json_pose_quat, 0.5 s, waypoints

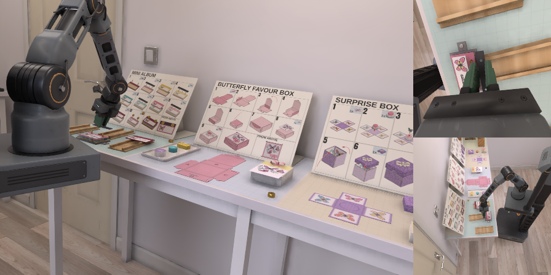R 375 333 66, -13 43 -89, 95 30 1, 15. Camera -195 -920 356, 66 71 -23, 74 -66 9
{"arm": {"position": [0.375, 0.333, 0.066], "rotation": [0.185, -0.575, -0.784, -0.141], "gripper": 0.015}}

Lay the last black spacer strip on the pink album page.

{"arm": {"position": [0.350, 0.323, 0.057], "rotation": [0.186, -0.575, -0.785, -0.138], "gripper": 0.000}}
